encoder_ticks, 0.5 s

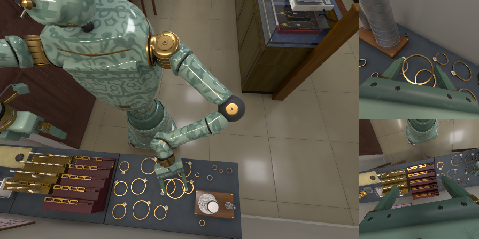R joints 135 34 -99 110 -93 111 -143, 392 -124 1182, 0 0 -100, 0 100 0, 110. L joints 83 53 -108 121 40 -95 -44, 525 279 908, 76 25 -60, 31 -95 0, 79. Torso joints 327. Base. Camera 533 326 1650, -40 -5 -92, -4 100 -4
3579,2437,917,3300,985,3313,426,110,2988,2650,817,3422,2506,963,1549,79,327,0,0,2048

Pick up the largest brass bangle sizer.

3579,2437,916,3300,985,3313,426,110,3028,2791,727,3514,2278,1264,1337,73,327,0,0,2048
